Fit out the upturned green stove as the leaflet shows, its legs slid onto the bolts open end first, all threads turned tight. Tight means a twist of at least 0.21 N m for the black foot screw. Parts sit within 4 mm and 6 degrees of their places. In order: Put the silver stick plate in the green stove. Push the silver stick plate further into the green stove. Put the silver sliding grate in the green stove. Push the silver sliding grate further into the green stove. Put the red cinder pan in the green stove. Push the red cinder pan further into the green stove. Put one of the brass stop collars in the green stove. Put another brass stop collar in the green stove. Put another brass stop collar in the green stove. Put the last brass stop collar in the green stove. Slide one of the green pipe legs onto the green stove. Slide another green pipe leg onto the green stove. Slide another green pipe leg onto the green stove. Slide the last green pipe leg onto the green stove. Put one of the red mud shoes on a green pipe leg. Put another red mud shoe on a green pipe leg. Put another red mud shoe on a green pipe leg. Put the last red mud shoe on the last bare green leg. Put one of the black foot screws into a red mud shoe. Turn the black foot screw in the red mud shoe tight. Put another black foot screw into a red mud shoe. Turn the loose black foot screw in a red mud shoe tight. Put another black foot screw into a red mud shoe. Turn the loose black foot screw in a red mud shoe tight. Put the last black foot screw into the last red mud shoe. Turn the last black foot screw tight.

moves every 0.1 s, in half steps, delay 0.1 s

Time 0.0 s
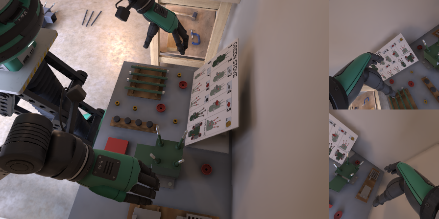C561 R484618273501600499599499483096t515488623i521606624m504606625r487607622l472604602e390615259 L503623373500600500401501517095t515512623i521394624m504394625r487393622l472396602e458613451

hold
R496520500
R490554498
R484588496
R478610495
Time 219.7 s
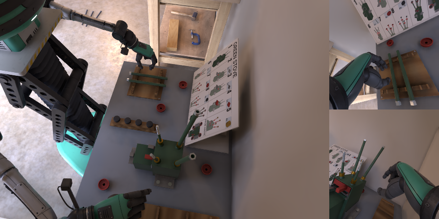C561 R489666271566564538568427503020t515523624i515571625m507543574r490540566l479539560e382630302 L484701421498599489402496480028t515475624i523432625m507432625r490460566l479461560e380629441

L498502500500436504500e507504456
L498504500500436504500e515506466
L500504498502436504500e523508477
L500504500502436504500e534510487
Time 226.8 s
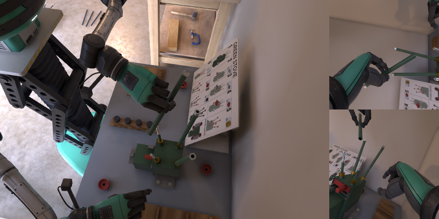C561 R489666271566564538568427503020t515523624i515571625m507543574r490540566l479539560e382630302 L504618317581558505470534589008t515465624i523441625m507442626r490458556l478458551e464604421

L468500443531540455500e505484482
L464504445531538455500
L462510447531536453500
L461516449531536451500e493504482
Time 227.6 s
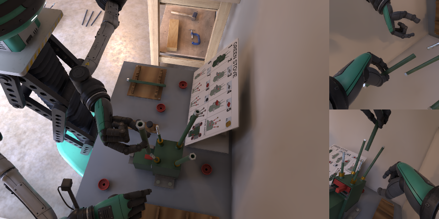C561 R489666271566564538568427503020t515523624i515571625m507543574r490540566l479539560e382630302 L489622294595499470530487595008t515465624i523441625m507442626r490458556l478458551e459607414

L500526500e484520504
Le494508502
hold
L500500500
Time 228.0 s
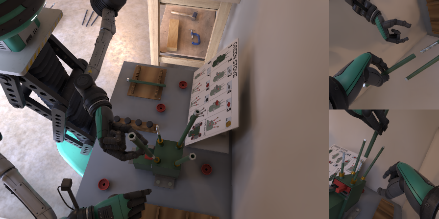C561 R489666271566564538568427503020t515523624i515571625m507543574r490540566l479539560e382630302 L489627293594495467532483593008t515465624i523441625m507442626r490458556l478458551e457610414

hold
L500504502
L500508506
L502510508
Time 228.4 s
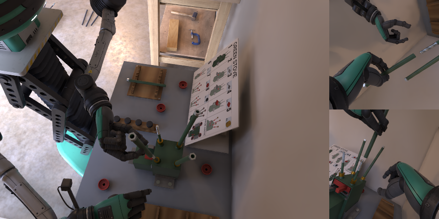C561 R489666271566564538568427503020t515523624i515571625m507543574r490540566l479539560e382630302 L489628293594496467532483593008t515465624i523441625m507442626r490458556l478458551e457610415

L500508506
L500506504
hold
hold
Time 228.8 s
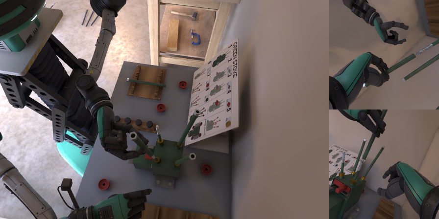C561 R489666271566564538568427503020t515523624i515571625m507543574r490540566l479539560e382630302 L489629294594496467532483593008t515465624i523441625m507442626r490458556l478458551e457611415

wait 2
L502502502
L502506502
L502508502
L500506502
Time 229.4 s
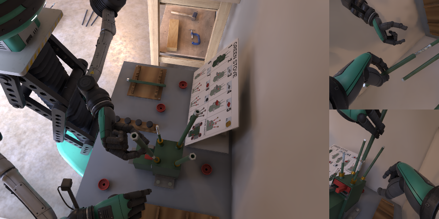C561 R489666271566564538568427503020t515523624i515571625m507543574r490540566l479539560e382630302 L490630295594496467532483593008t515465624i523441625m507442626r490458556l478458551e456611416

L500506502
L502506502
L502506500
hold
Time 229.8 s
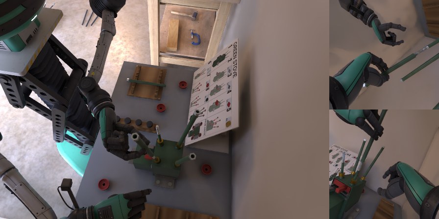C561 R489666271566564538568427503020t515523624i515571625m507543574r490540566l479539560e382630302 L490632295594496467532484593008t515465624i523441625m507442626r490458556l478458551e456612416

L500500500
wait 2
L500506502
L502516502502500498500e488512500
L504530504e476522501
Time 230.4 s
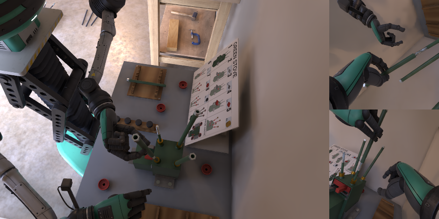C561 R489666271566564538568427503020t515523624i515571625m507543574r490540566l479539560e382630302 L490634295594495467532483593008t515465624i523441625m507442626r490458556l478458551e455613416

L504544504502500500500
L506556506
L508564508
L508560508
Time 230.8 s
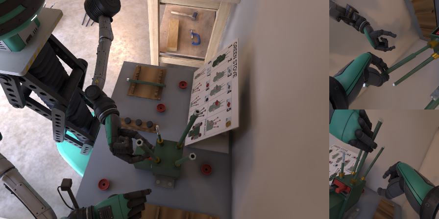C561 R489666271566564538568427503020t515523624i515571625m507543574r490540566l479539560e382630302 L492645296594495467532482593008t515465624i523441625m507442626r490458556l478458551e450616415

L508548506
L506532504
L502518504
hold
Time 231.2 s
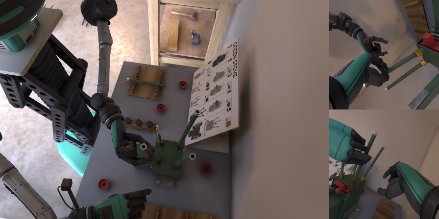C561 R489666271566564538568427503020t515523624i515571625m507543574r490540566l479539560e382630302 L493653297594495467532482593008t515465624i523441625m507442626r490458556l478458551e448617413

hold
Lt500491497i499505498m500505498r500499500
Lt500497499i500502499m500502499
Lt500501500i500499500m500499500r500501500
Lt500501500i500499500r500501500
Lt500502500i500498500m500498500
L500500500t500502500i500498500m500498500
Lt500505500i500494500m500493500r500500501l500501501
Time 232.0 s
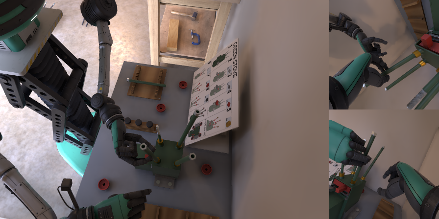C561 R489666271566564538568427503020t515523624i515571625m507543574r490540566l479539560e382630302 L493653297594496467532482593012t515467624i524439625m507440626r490458556l478458551e448617413

L500500500t500507500i500493500m500492500r500501504
L500500500l500501504
Lr500501507l501503504
Ll501502506
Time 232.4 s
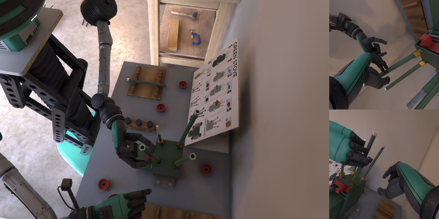C561 R489666271566564538568427503020t515523624i515571625m507543574r490540566l479539560e382630302 L493654297594496467532482593026t515474624i524432625m507432626r490459560l478459553e448617413

Lr500500504l501501504
Lr500500502l500499503
Lr500500502l500500502
hold
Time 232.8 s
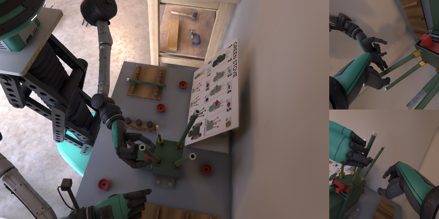C561 R489666271566564538568427503020t515523624i515571625m507543574r490540566l479539560e382630302 L493654297594496467532482593027t515475624i524432625m507432626r490460566l478461559e448617413

hold
L482500507
L464502517498498502500
L457512535492490514500
L460520553487484528500
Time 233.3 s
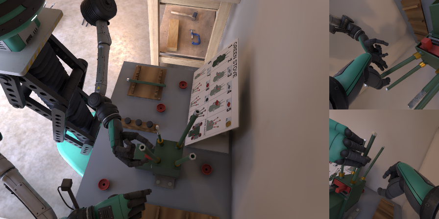C561 R489666271566564539568427503020t515523624i515571625m507543574r490540566l479539560e382630302 L487655301595499470530486594028t515475624i524432625m507432626r490460566l478461560e445621418

L478526563481476541500
L502530566475470549500e477522541
L512532566473466551500e479518539
L512532566473464551500
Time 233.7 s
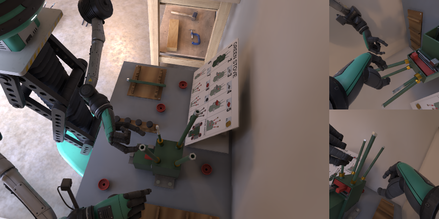C561 R489666271566564539568427503020t515523624i515571625m507543574r490540566l479539560e382630302 L485661314596525485514507599028t515475624i524432625m507432626r490460566l478461560e440626427

L510532568471462551500
L506530570471462549500
L502530570471460545500
L502532570471456543500
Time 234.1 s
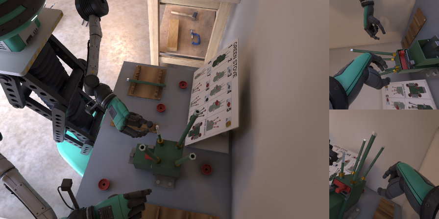C561 R489666271566564539568427503020t515523624i515571625m507543574r490540566l479539560e382630302 L486669329581558501480527594028t515475624i524432625m507432626r490460566l478461560e432630436

L500532570471456541500
L500532568471454541500e465508527
L500530568471452539500e465508525
L498528570471450535500e461508521
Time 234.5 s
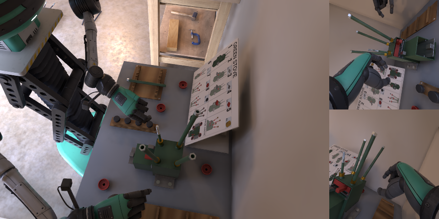C561 R489666271566564539568427503020t515523624i515571625m507543574r490540566l479539560e382630302 L486677345556582508441533574028t515475624i524432625m507432626r490460566l478461560e424632442

L496530570473448533500
L498530570473448533500
L498530568475446531500
L498530568477444529500
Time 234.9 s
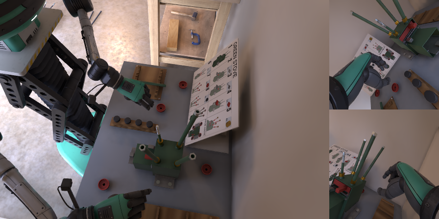C561 R489666271566564538568427503020t515523624i515571625m507543574r490540566l479539560e382630302 L484685362527596504408524532028t515475624i524432625m507432626r490460566l478461560e415633446

L498528568477442527500
L498528568477442523500e468502503
L498528568479440521500e470500499
L498528570481438521500e470502493
